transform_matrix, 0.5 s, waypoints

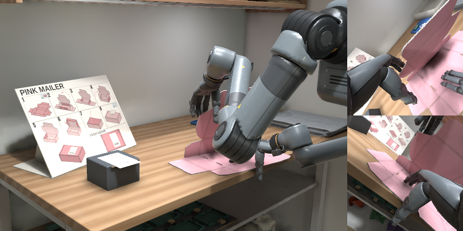R 440 91 796, 34 12 -93, 88 31 36, 96, tips 17 -13 122, 29 101 125, 6 106 125, -18 107 121. L 514 200 970, -4 0 -100, -100 8 4, 82, tips 17 3 124, 28 -94 125, 6 -97 125, -17 -97 121. Base. Camera -636 923 1292, 87 -44 -23, -45 -89 1
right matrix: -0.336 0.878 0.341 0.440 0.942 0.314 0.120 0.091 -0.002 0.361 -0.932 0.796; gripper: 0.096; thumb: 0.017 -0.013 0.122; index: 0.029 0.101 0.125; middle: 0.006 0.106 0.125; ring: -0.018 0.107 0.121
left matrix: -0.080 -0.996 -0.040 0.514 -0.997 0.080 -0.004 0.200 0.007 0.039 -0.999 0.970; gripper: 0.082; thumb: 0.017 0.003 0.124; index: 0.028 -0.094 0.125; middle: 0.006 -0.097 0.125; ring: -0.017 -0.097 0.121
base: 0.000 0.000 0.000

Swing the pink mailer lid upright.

right matrix: -0.335 0.892 0.303 0.439 0.942 0.319 0.103 0.089 -0.005 0.320 -0.947 0.784; gripper: 0.085; index: 0.028 0.091 0.126; middle: 0.006 0.101 0.126
left matrix: -0.433 -0.901 0.000 0.484 -0.901 0.433 -0.009 0.201 0.008 -0.004 -1.000 0.919; thumb: 0.017 0.003 0.123; index: 0.028 -0.095 0.125
